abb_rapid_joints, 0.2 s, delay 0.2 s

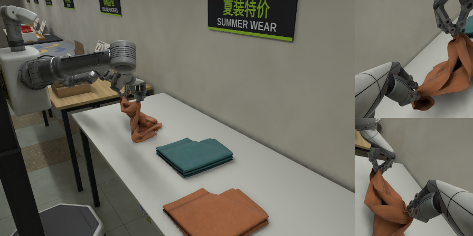R joints 89 72 -111 133 23 -42 89, 572 -162 1018, 9 5 -99, 89 45 11, 0, tips 17 44 135, 26 54 136, 7 56 135, -11 49 129. L joints 45 37 -57 126 23 -86 62, 582 52 972, 9 -3 -100, -94 33 -10, 0, tips 17 -40 135, 26 -56 136, 6 -56 135, -11 -51 132. Torso joints 767. Base. Camera -158 -1598 1587, 52 75 -40, 81 -58 -4
T_ROB_R: MoveAbsJ [89.1,72.0,-111.1,133.5,23.3,-42.3,89.2], vmax, fine, tool0;
T_ROB_R: g_MoveTo 0.0;
T_ROB_R: Set_thumb [17.3,43.5,134.8];
T_ROB_R: Set_index [26.4,53.7,135.6];
T_ROB_R: Set_middle [7.2,55.5,134.9];
T_ROB_R: Set_ring [-11.3,49.2,129.1];
T_ROB_L: MoveAbsJ [44.6,37.3,-56.9,126.3,22.6,-85.8,61.7], vmax, fine, tool0;
T_ROB_L: g_MoveTo 0.0;
T_ROB_L: Set_thumb [16.8,-40.5,134.9];
T_ROB_L: Set_index [25.9,-55.9,136.3];
T_ROB_L: Set_middle [6.2,-56.4,135.3];
T_ROB_L: Set_ring [-11.0,-51.2,131.7];
Set_torso [766.8];
Set_base [0.0,0.0,0.0];

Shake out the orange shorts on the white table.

T_ROB_R: MoveAbsJ [97.7,72.9,-112.5,132.0,32.2,-37.5,84.1], vmax, fine, tool0;
T_ROB_R: Set_thumb [22.3,81.4,114.7];
T_ROB_R: Set_index [18.5,31.4,124.8];
T_ROB_R: Set_middle [5.3,46.5,130.4];
T_ROB_R: Set_ring [-11.4,49.0,129.0];
T_ROB_L: MoveAbsJ [47.9,41.3,-51.0,129.4,29.3,-89.3,61.6], vmax, fine, tool0;
T_ROB_L: Set_thumb [21.8,-79.4,114.9];
T_ROB_L: Set_index [19.4,-32.7,125.4];
T_ROB_L: Set_middle [5.2,-45.3,130.3];
T_ROB_L: Set_ring [-11.0,-52.0,131.7];
Set_torso [765.7];
